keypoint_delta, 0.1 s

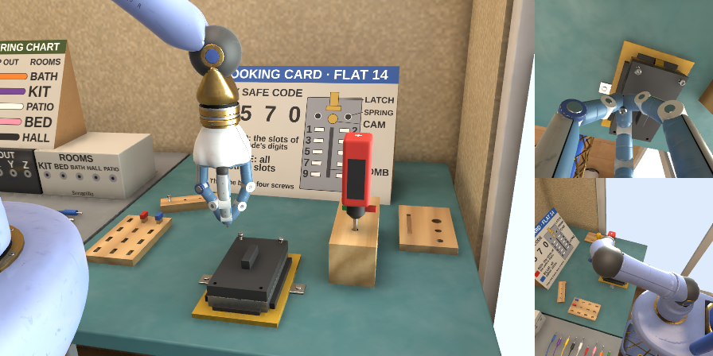R -78 335 715, -1 100 1, 89 1 -46, 0, tips 0 -8 145, 5 3 144, -7 4 145. Base. Camera 1197, -1 36 93, 100 4 0

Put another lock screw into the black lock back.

R523502448501499498502499499t500507496i492496495m509494494
